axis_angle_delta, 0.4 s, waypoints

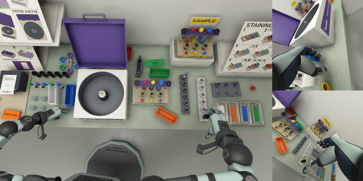R 406 -414 353, 0 0 -100, 100 0 0, 81, tips 13 -10 103, 18 89 104, 3 90 105, -11 90 102. L 381 276 59, 0 -1 -100, -77 64 -1, 35, tips 12 -16 104, 20 -63 105, 5 -63 105, -9 -34 55. Base. Camera 328 -148 1036, 24 3 -97, 13 -99 0

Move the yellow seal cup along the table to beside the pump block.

right position: 0.0 0.0 0.0; rotation: 0.18 -0.95 -0.26 0.1
left position: 0.2 4.1 2.0; rotation: -0.08 0.09 0.99 8.1; gripper: 3.5; thumb: 0.0 0.0 0.0; index: 0.0 0.0 0.0; middle: 0.0 0.1 0.0; ring: 0.0 -0.1 0.0
